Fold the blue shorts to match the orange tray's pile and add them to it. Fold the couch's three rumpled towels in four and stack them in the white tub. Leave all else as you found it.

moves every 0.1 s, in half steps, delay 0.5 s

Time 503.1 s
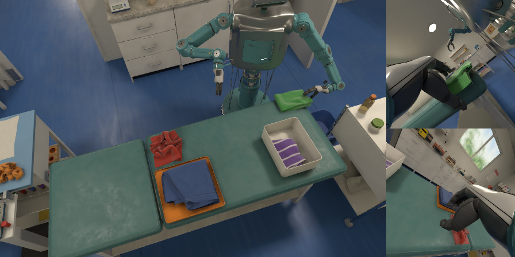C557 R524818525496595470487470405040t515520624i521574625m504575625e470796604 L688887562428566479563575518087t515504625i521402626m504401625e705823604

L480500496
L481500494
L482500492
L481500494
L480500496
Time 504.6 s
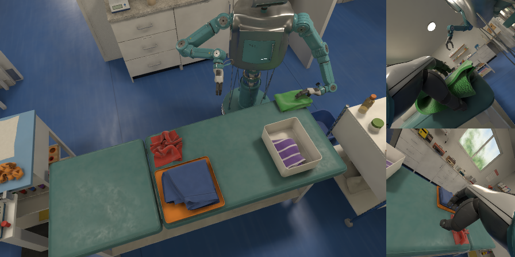C557 R524818525496595470487470405040t515520624i521574625m504575625e470796604 L674887558428566479563575518089t515506624i521402625m504402625e703825612

L508496501t500491501
L509494504499500497500t500492501m500499500
L507494503t500494500i500502500m500501500
R500500500 L508494501501500498500t500495500i500502500m500502500
L508496501t500495500i500503500m500503500
L508496501501500498500t500494500i500505500m500504500
L507496503t500493500i500506500m500505500
L506496502501500498500t500500499i500502500
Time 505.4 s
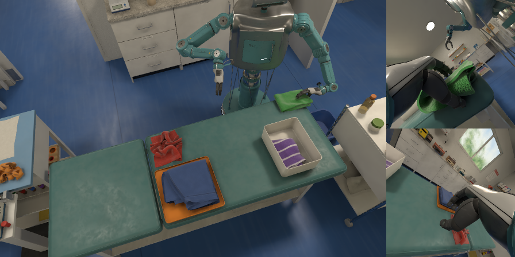C557 R524818525496595470487470405040t515520624i521574625m504575625e470796604 L676887558429568480565574518076t515498625i521409626m504404625e705824613

L504496502t500499500i500503500m500505500
L504496500t500498500i500503500m500505500
L506496502t500497500i500504500m500505500
L506496502501500498500t500497500i500504500m500505500
L504496502t500497500i500504500m500505500
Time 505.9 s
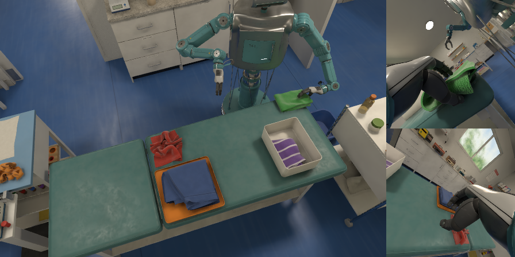C557 R524818525496595470487470405040t515520624i521574625m504575625e470796604 L678885559430569480566573519062t515490625i521415626m504410625e706822614

L502496501t500497500i500504500m500505500
L500496500501500498500t500497500i500505500m500505500
L500496500t500496500m500505500
L500496500501500498500i500504500m500505500
L500496500501500498500t500496500m500505500
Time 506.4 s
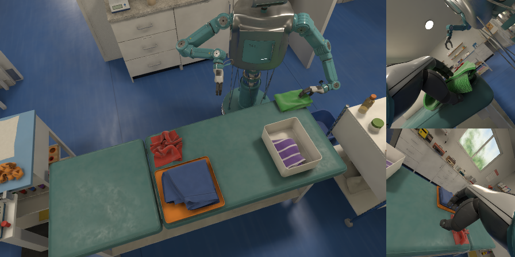C557 R524818525496595470487470405040t515520624i521574625m504575625e470796604 L679884559431569480567572519055t515488625i521420626m504417625e707821615

L500496500500500496500t500498500i500502500m500501500
L500496500t500492499i500507499m500502500
L500496500501500498500t500498500i500500499
Lt500498500i500499500
hold
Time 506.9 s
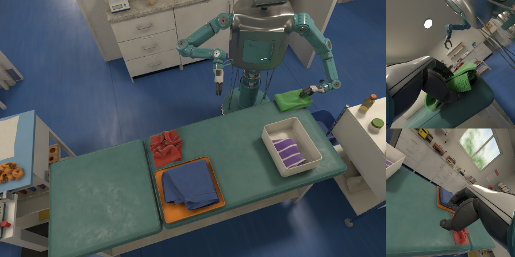C557 R524818525496595470487470405040t515520624i521574625m504575625e470796604 L679883559432571481568571519043t515484625i521426626m504425625e708820616

hold
hold
hold
L500498500t500495500i500505500m500504500
L498496499t500495499i500504499m500502499
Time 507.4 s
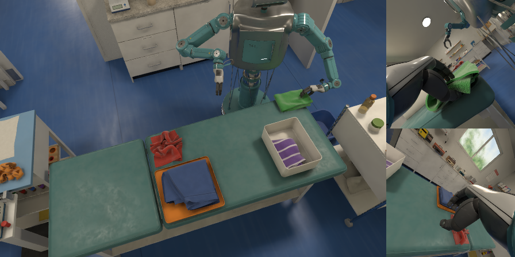C557 R524818525496595470487470405040t515520624i521574625m504575625e470796604 L679883559433572481569569520036t515479625i521428625m504427625e709819617

L498496499t501485497i500510498m500505499
L498496499t500496500i500504500m500504500e506494502
L496496498t500498501i500503501e506494502
L496496498t499500501i500502501m500504501e504496502
L498498499499498502500t500497500i500504500m500505500
L500500500498498504500t500496500i500506500m500505500
L499502502500500506500t500496500m500506500
L498502499499500508500t500492498i500506498m500503499
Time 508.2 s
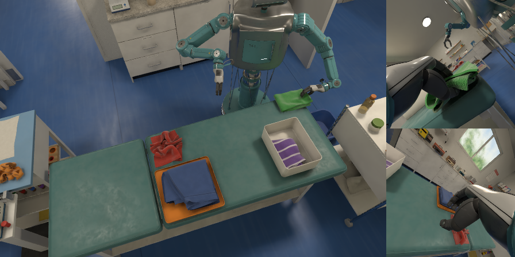C557 R524818525496595470487470405040t515520624i521574625m504575625e470796604 L679882559433572481569569520021t516470624i521435625m504433625e710819618

L498500499497500507500t502479493i499514495m500507497
L500500500497500507500t503469486i499521491m500511495
L500500500498500504500t503470486i499521491
L500500500501500498500t503472487
L500500500503500493500t502471487
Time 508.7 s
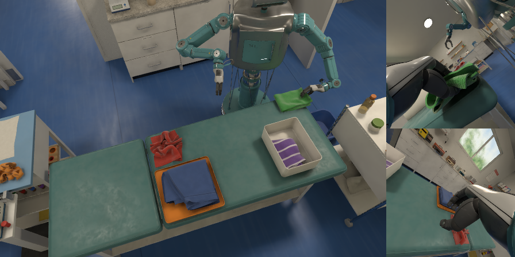C557 R524818525496595470487470405040t515520624i521574625m504575625e470796604 L678881559431570480567572520013t515468625i521440626m504439626e709820617

L500500500502500490500i491516493m500511495
Lt503470486
L500500500i492518492
Lt505470486i497521491
hold
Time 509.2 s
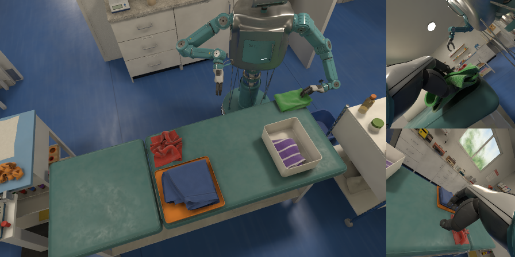C557 R524818525496595470487470405040t515520624i521574625m504575625e470796604 L678881559429568480565574519005t517464624i529446624m504441625e708820617

Lm502511495
hold
Lt505469486
hold
L500496500501500498500
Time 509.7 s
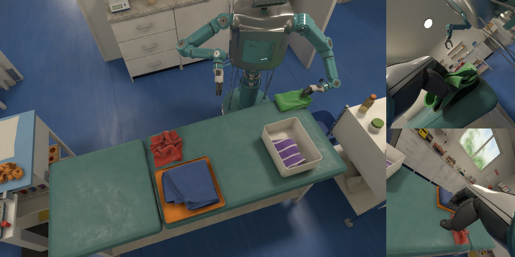C557 R524818525496595470487470405040t515520624i521574625m504575625e470796604 L678881559432570480568571519005t513463623i521443625m503442625e709819618

L498482499502500494500m500512495
L494466498505502489500
L489446495505502483500e541444532
L483434493507500479500t504468485e547430533
L477430493507500477500e544426525
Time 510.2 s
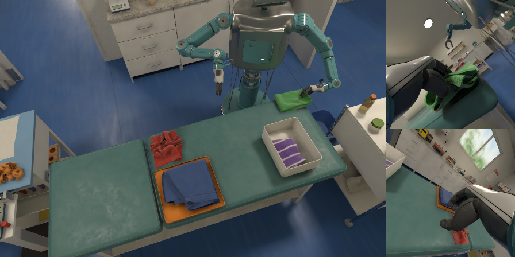C557 R524818525496595470487470405040t515520624i521574625m504575625e470796604 L678881559432571480568571520005t515463624i525444625m505442625e709819618

L472432490507500477500e538428512
L464434487506500476500i494520491
L459436485506500476500
L455438483507500477500
L453440483508500475500e522450473
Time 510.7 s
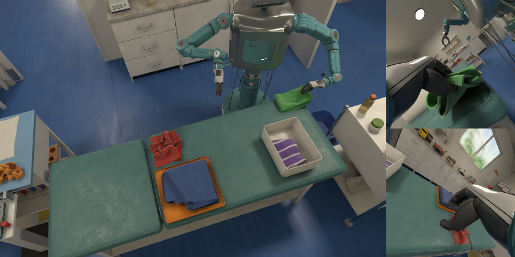C557 R524818525496595470487470405040t515520624i521574625m504575625e470796604 L675868557445582485579557523005t515464624i525445625m505443625e719805625

L456440481506500474500m500512495e515464469
L458440480507498477500e511478470
L463438480508492482500e506488474
L467436475505484487500m500512494e503494477
L470434472505478489500t504466484e505486472
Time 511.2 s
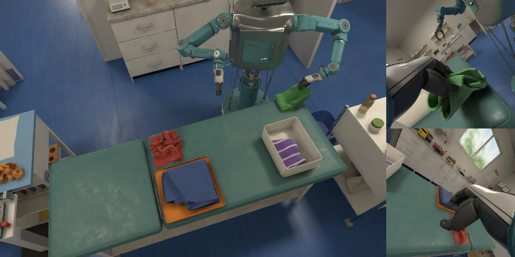C557 R524818525496595470487470405040t515520624i521574625m504575625e470796604 L666853554462592490589539526005t515464624i526446625m505443625e726790623

L474432469505474489500e507472462
L477434467506474490500e507466453
L480438465506474492500
L487446469503472493500
L495452470502472494500
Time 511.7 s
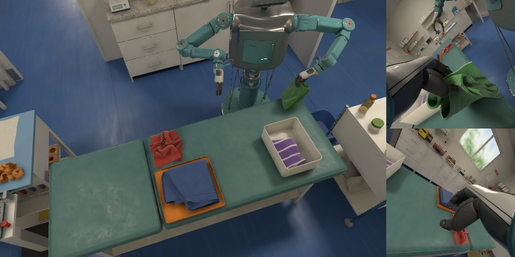C557 R524818525496595470487470405040t515520624i521574625m504575625e470796604 L656835548482598493591520536005t514465624i526446625m505443626e729783614

L503458471503470497500
L507464473503470499500
L509466473500470500500
L511468474498470499500
L515470476500470500500
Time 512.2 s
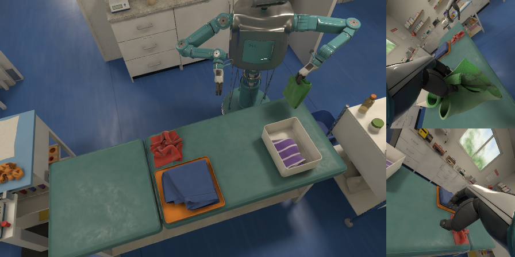C557 R524818525496595470487470405040t515520624i521574625m504575625e470796604 L652820539491599494581511558005t514465624i526447625m505443626e730775603

L517470475500470500500
L519472475500470500500
L519476475500470500500
L521478476500470500500
L520478478499470497500
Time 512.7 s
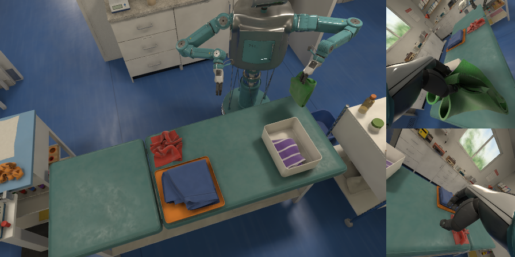C557 R524818525496595470487470405040t515520624i521574625m504575625e470796604 L655811532494600493562510578004t513464624i526447625m505443626e730772599

L519480480499470497500
L519482480500470500500
L521482481500470500500
L523482481500470500500
L523484481500470500500
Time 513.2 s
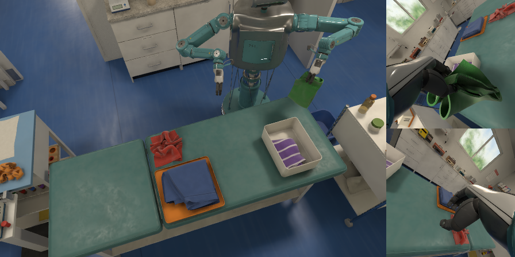C557 R524818525496595470487470405040t515520624i521574625m504575625e470796604 L660805526496600491539510592004t512464624i526447625m505443626e730768596

L525486482500470500500
L527488483501470498500
L528488486501470498500
L525490487498474499500
L520492489498478499500
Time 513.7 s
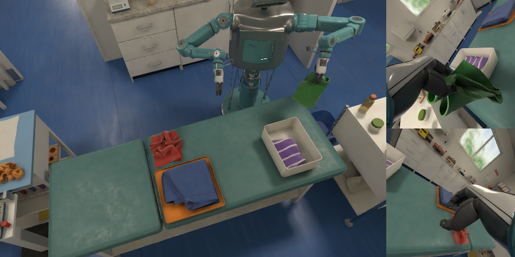C557 R524818525496595470487470405040t515520624i521574625m504575625e470796604 L666800521498600490512510599004t511464624i526448625m505443626e729764593

L516496494501484498500
L510498496501490498500
L505498498500494500500
hold
hold
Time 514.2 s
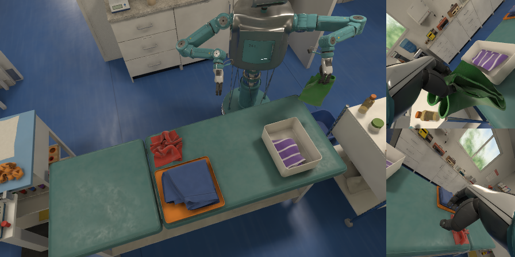C557 R524818525496595470487470405040t515520624i521574625m504575625e470796604 L673797517501599490487510599004t510464624i526448625m505442626e728760590

L500500500
hold
hold
hold
hold
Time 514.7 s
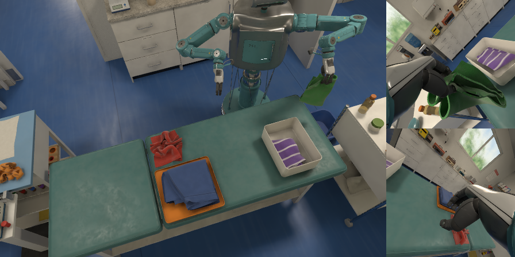C557 R524818525496595470487470405040t515520624i521574625m504575625e470796604 L674797516502600490482510598004t510464624i526448625m505442626e728759589

hold
hold
hold
B503497499
B511489497
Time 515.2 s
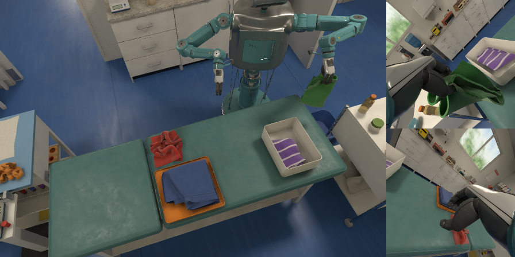C557 R524818525496595470487470405040t515520624i521574625m504575625e470796604 L674797516502600490482510598004t510464624i526448625m505442626e728759589

B520480495
B528473494
B535466492
B540461490
B543457489
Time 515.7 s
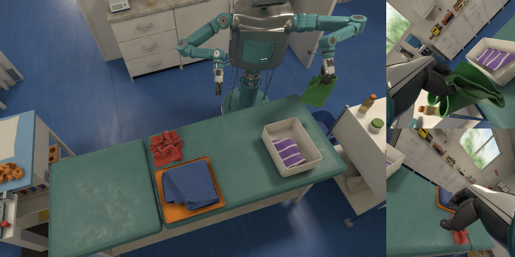C557 R522818524496595470486470406040t515520624i521574625m504575625e468796603 L672797515502599490483510598004t510464624i526448625m505442626e725759587

B544455489
B544455489
B543458490
B539462491
B534467492
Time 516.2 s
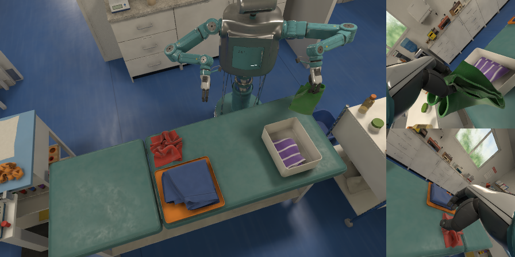C557 R496818510495595471483470406040t515520624i521574625m504575625e445796591 L646797495502600490486510599004t510464624i526448625m505442626e702759566

B527473493
B519481495
B510490497
hold
hold
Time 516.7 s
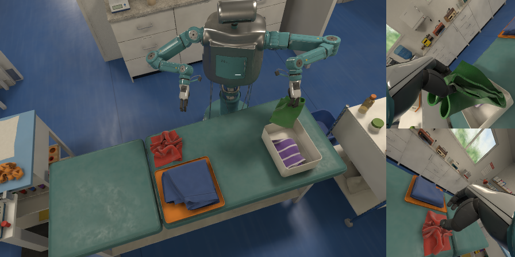C557 R466818494494596471480470407040t515520624i521574625m504575625e418796578 L615797474501600490490510599004t511464624i526448625m505442626e674759543

hold
hold
hold
hold
hold
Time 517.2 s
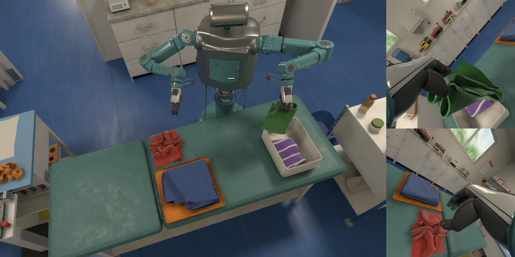C557 R459818492494595471479470407040t515520624i521574625m504575625e412796575 L608797470501600490491510599004t511464624i526448625m505442626e667759538

hold
hold
L514502502502496501500
L530504502502492501500
L543512501504488502500
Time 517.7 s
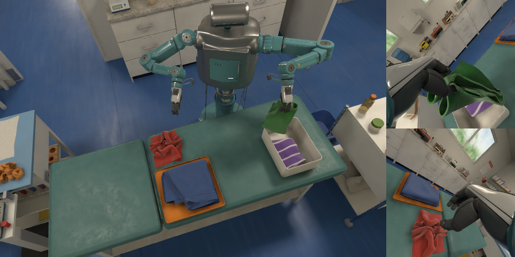C557 R459818492494595471479470407040t515520624i521574625m504575625e412796575 L608797470501600490491510599004t511464624i526448625m505442626e667759538

L549520503506486500500
L542530503508484501500
L532536502508486501500
L521542502506488500500
L514544504506490500500
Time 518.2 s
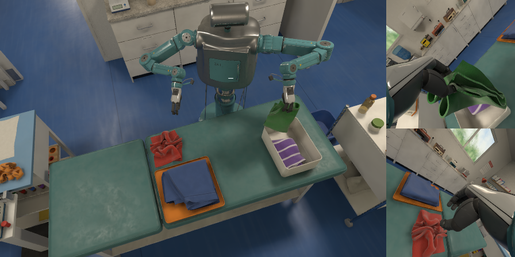C557 R459818491494595471479470407040t515520624i521574625m504575625e412796575 L613798470501600492486508599004t510464624i526448625m505442626e668763541

L507536503504494502500
L503528503504496502500
L501514503
L500504500
hold
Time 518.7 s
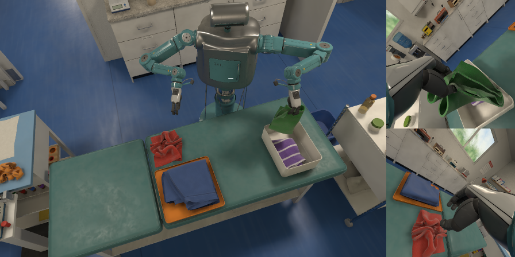C557 R459818491494595471479470407040t515520624i521574625m504575625e412796575 L621808471500600498474502597004t510464624i525448625m505442626e669768544

hold
hold
hold
hold
hold
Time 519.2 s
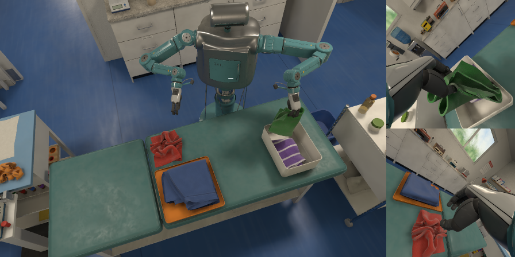C557 R459818491494595471479470407040t515520624i521574625m504575625e412796575 L621812472500600500472500596004t510464624i525448625m505442626e669768544

hold
hold
hold
hold
hold
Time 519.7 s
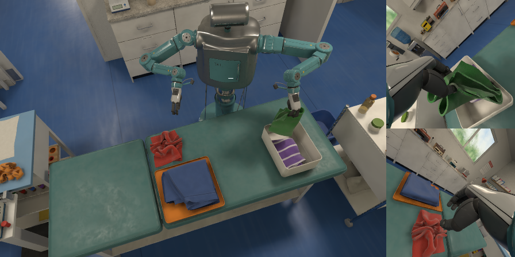C557 R459818491494595471479470407040t515520624i521574625m504575625e412796575 L621812472500600500472500596004t510464624i525448625m505442626e669768544

hold
hold
hold
hold
hold
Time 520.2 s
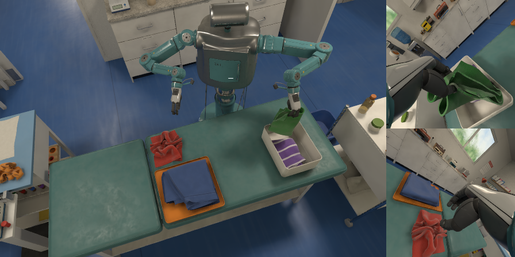C557 R459818491494595471479470407040t515520624i521574625m504575625e412796575 L621812472500600500472500596004t510464624i525448625m505442626e669768544

hold
hold
hold
hold
hold
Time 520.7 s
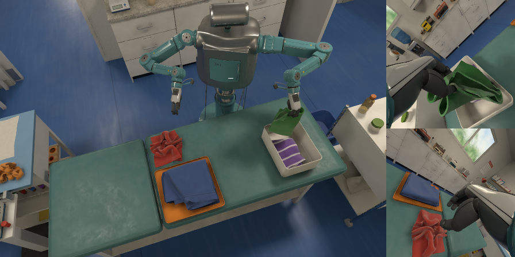C557 R459818491494595471479470407040t515520624i521574625m504575625e412796575 L621812472500600500472500596004t510464624i525448625m505442626e669768544

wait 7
Le499506502
hold
Re502502501 Le498514499
hold
Le498522499
Le495532496
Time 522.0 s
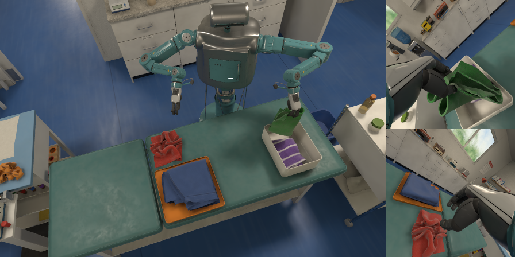C557 R459818491494595471479470407040t515520624i521574625m504575625e412796575 L621812472500600500472500596004t510464624i525448625m505442626e669769544

Le495534496
L503500499500496500500e497520497
L507504499500490500500e499504497
L512506496500484500500
L514512497501480498500
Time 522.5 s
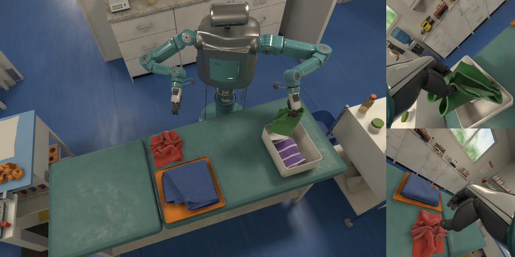C557 R459818491494595471479470407040t515520624i521574625m504575625e412796575 L621812472500600500472500596004t510464624i525448625m505442626e669774544

L514518497501476498500e501486492
L511520500500476500500e494522489
L507526505501478503500
L504532510502482501500
L503538514502484501500
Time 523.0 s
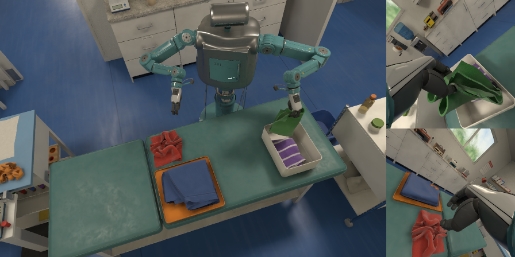C557 R459818491494595471479470407040t515520624i521574625m504575625e412796575 L623814471500600500463500593004t510464624i525448625m505442626e669773543

L502540512502484501500
L502540505504488502500
L503540497506494502500
L504538491507498505500
L504536486507500505500
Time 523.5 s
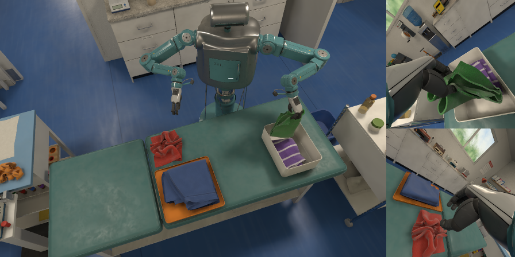C557 R459818491494595471479470407040t515520624i521574625m504575625e412796575 L625821473499600501446499584003t509464624i525449624m505442626e667779541

L504530480507502505500
L504528476507504505500
L505526472507506505500
L506524470507508505500
L508522466507508505500
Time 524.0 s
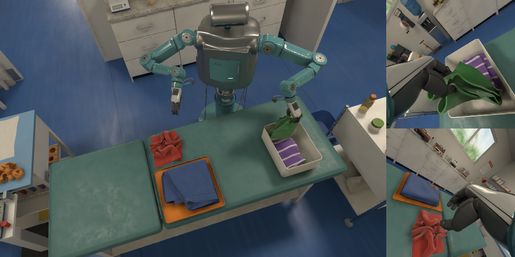C557 R459818491494595471479470407040t515520624i521574625m504575625e412796575 L626831472496600506441493581003t509464624i525449624m505442626e665786541

L506522466507506505500i494516492
L506522466507506505500e479532483
L507524468507506503500
L506526470506508502500i496517491m500513494
L506524470504508502500
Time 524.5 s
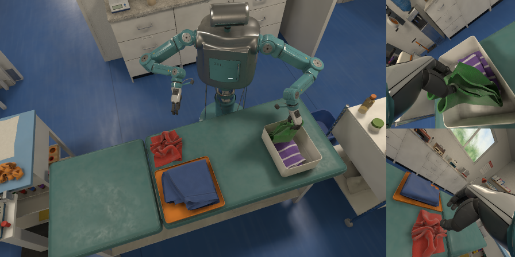C557 R459818491494595471479470407040t515520624i521574625m504575625e412796575 L627838465493599512446486583004t509464624i525449624m505442626e663791539

L505526472503508503500i497518491
L505526472506506502500
L505526472506506502500
L506526470506508502500
L506526470505508504500
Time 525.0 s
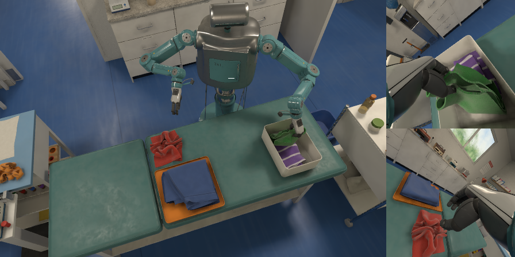C557 R459818491494595471479470407040t515520624i521574625m504575625e412796575 L628845456490598519452479585004t508464624i521448624m505442626e657799533

L505528472503508503500
L505528472504508502500
L505528474503508499500
L505526474502506501500
L506528474504506502500
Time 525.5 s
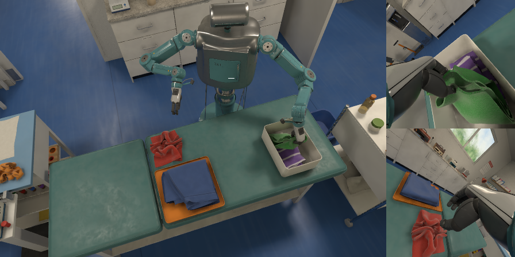C557 R459818491494595471479470407040t515520624i521574625m504575625e412796575 L630852449489596525459473587004t508465624i521448624m505442626e651803527

L504526476504506502500
L503522477502506501500
L502516484500506500500
L502514490
L503508493500502500500
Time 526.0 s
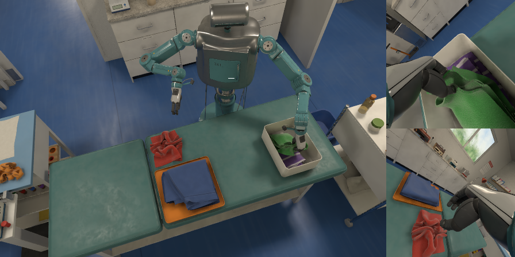C557 R459818491494595471479470407040t515520624i521574625m504575625e412796575 L631859442489595529465469589004t508465624i520448624m505443626e644805521

hold
hold
hold
hold
L499504497
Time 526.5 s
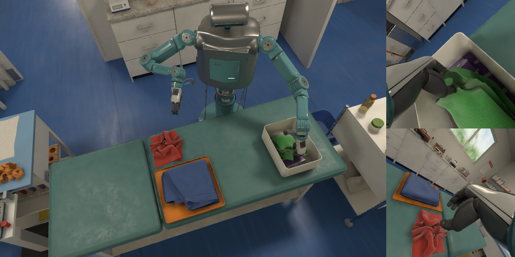C557 R459818491494595471479470407040t515520624i521574625m504575625e412796575 L632863438490595530469468590004t508465624i520448624m505443626e640805518

L500508496500502500500
L499512491498502499500
L499514487498504499500
L500516485498504499500
L500516485498504499500
L500516485496504498500
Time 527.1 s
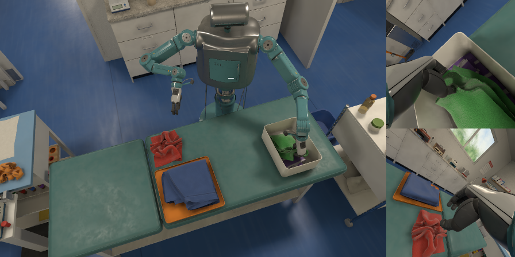C557 R459818491494595471479470407040t515520624i521574625m504575625e412796575 L632864437490595531470468590004t508465624i520448624m505443626e639805517

L500516485
L500516485493502497500
L499514482487500495500
L498514484484500496500
L499512487486500496500
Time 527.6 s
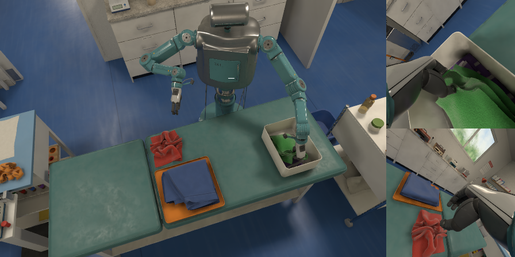C557 R459818491494595471479470407040t515520624i521574625m504575625e412796575 L632868434491595529473470591004t508465624i520448624m505443626e635806514

L499508491486500496500
L499506493488500497500
L500502496493500497500
L500502496494500498500
hold
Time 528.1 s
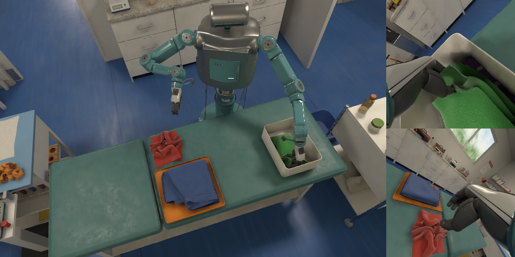C557 R459818491494595471479470407040t515520624i521574625m504575625e412796575 L632872430494598520473479594004t508465624i520448625m505443626e634807514

L500500500
hold
hold
hold
Lt510469487i499517492m500512494
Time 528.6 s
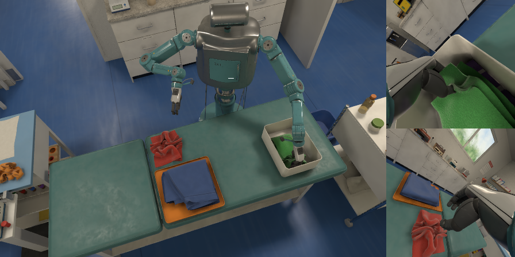C557 R459818491494595471479470407040t515520624i521574625m504575625e412796575 L632873428497599513472487595004t508464624i521447625m505443626e635809516

Lt508480493i500508496m500507496
Lt507499499i500494500m500497499
Lt507505500i500490500m500495499
Lt508505500i499491500m499496499
Lt506504500i500494500m499497499
hold
Lt502502500i500499500m500499500
L500500500498502499500t499500500i500501500
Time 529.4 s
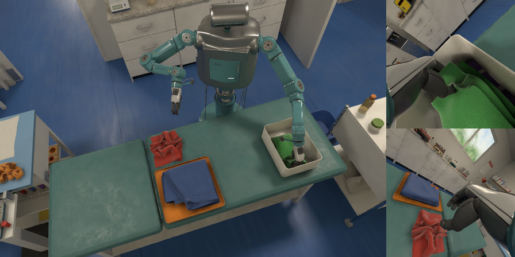C557 R459818491494595471479470407040t515520624i521574625m504575625e412796575 L632873428497599513472487595012t511467624i521441625m505439626e635809516

L500498500496502500500t499497500
L503494499494500500500t499492499i500504499m500502500
L501490498494500498500t500487497i500507498m500504499
L501486498493500497500
L501482498492500499500t500494498i500504499
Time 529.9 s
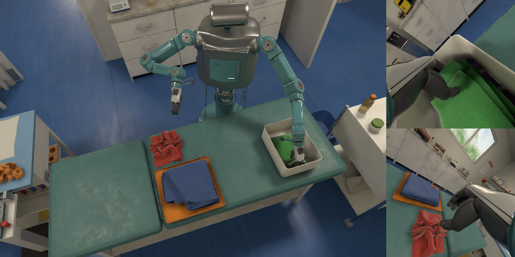C557 R459818491494595471479470407040t515520624i521574625m504575625e412796575 L632873428497599512473487595021t517471624i521435625m504436625e635809516

L501478498490500498500t500498499i500502500
L501474498491500496500t500499500i500501500m501500500
L500466500493500497500t499500500i500499500
L499460502494500500500t499501500
L500454504t499501500
